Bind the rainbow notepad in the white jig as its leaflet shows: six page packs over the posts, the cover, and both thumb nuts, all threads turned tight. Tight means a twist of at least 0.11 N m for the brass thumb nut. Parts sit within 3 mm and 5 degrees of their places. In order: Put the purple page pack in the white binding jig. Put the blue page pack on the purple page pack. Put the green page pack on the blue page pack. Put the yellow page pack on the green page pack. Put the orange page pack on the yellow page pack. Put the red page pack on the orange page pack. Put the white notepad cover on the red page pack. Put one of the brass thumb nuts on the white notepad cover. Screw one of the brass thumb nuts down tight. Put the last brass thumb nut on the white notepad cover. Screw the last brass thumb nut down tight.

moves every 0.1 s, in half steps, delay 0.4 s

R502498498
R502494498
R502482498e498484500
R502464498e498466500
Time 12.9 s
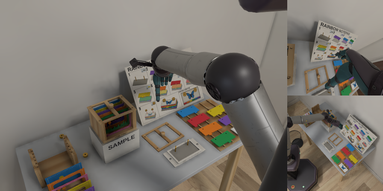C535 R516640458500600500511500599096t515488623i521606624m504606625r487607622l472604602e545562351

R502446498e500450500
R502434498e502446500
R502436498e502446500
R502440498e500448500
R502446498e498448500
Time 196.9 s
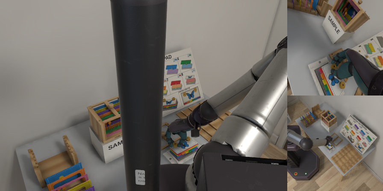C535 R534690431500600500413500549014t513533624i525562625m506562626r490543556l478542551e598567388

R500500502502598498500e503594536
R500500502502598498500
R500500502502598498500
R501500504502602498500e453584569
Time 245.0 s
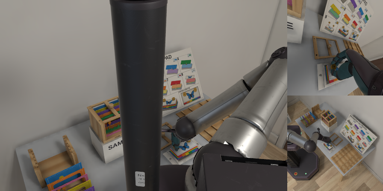C535 R534691429500600500507500600014t513532624i524561626m506562625r490540564l479539558e598578394

R502504498500550498500e478538529
R501504496500550498500t509514496r500501497l500500498
R501504496500550500500
R501504496500550500500m499493497l500501498
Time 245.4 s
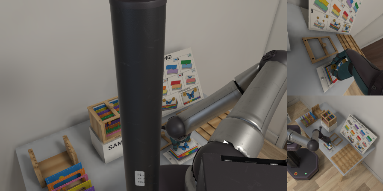C535 R534691429500600500535500594013t511533624i524560625m506562625r490540561l480539555e595582399

R501504496500550500500r499501498
R501504496500548500500
R501504496500548498500e481534521
R501504496500550498500t509514496r500502499l500501499
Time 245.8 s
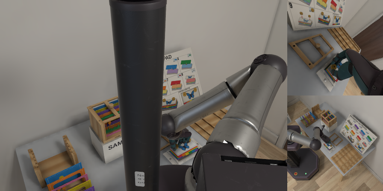C535 R534691429500600500563500578013t511533624i524560625m506562625r490541558l479540552e590589404

R501504496500550500500
R501504496500550500500
R501504496500550500500
R501504496498550500500e489534509
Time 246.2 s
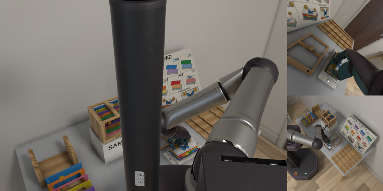C535 R534691429500600501582499557013t512533624i524560625m506562625r490542556l478541551e587593407

R501504496498550500500t510514496e485524510
R501504496498546500500e481502511
R501504496500532500500
R501504496500518500500
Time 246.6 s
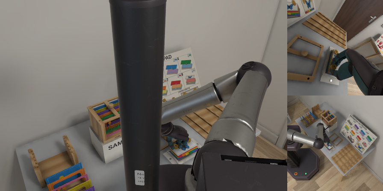C535 R534691429500600501594500535013t512533624i524560625m506562625r490543556l478541551e585596409

hold
hold
hold
R501498496t505507499i499496499m500497499
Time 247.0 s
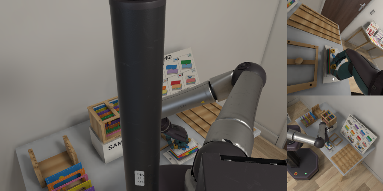C535 R534691429500600501599500512013t513532624i524560625m506562625r490543556l478541551e582598411

R501492496t500499500i500499500m500499500
R501492496t500498500i500502500m500502500
R501492496498498500500t500496500i500504500m500504500
R501488496500484500500t501494500i500509500m500507500r500499502l500499501
R502484498500466500500t502495500i499508499m500505500r500497503l500499503
R502486498500440500500i499505500r500498506l501498506
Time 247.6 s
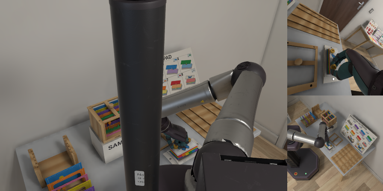C535 R534691429500600501599500511015t512531624i525560626m506562625r490543556l478541551e582597411

R502490500500416500500i499501500m501500500r500499504l500500504
R500496500500392500500t501500500l500500502
R500498498500378500500r500500502l500500502e545438456
R499498496500376500500
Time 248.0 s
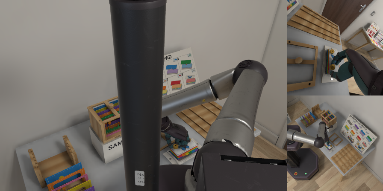C535 R534689429500600500598500519028t513526624i525568625m506568625r490542557l478541552e583595410

R501498496500382500500r500500502e558442436
R501498496502396500500r500500502l501500502
R501500496502410500500r500500502
R502508498500428502500r500500502e538478455
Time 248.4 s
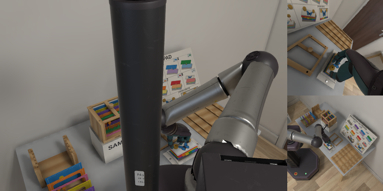C535 R534688429500600500565500576029t515525624i524569625m507569625r490540562l478540557e589583403

R500518498500444502500e532496470
R502516500500466502500r500500501e526506480
hold
R502502498500494500500
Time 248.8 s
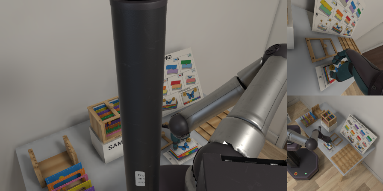C535 R534688429501600500516500599029t515525624i524569625m507569625r490540564l479539559e595576395

R500500498
Rl500499501
hold
Rt500505500i500495500m500495500
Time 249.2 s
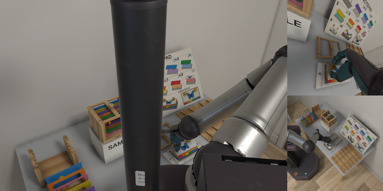C535 R534691429500600500490500600029t515525624i524569625m507569625r490540566l479540559e600575391

R500500498
Rt500505500i500495500m500495500
R497500496t500504500i500495500m500495500
R497502496500510500500t500504500i500495500
R499504496500524500500t500502500i500498500m500499500
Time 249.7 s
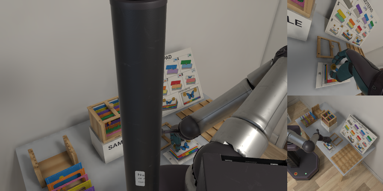C535 R534691429500600500489500599024t515527624i524567625m507566625r490540566l479539560e600575391

R499506496500538500500t501505498i499497499m499497498r500500499l500501499
R499504496500546500500t502512496i499495498m499494497r500500497l501500497e484534530
R500504498500548500500t503515495i499492497m499491496l501500497
R500504498500550500500r500500497l501500497
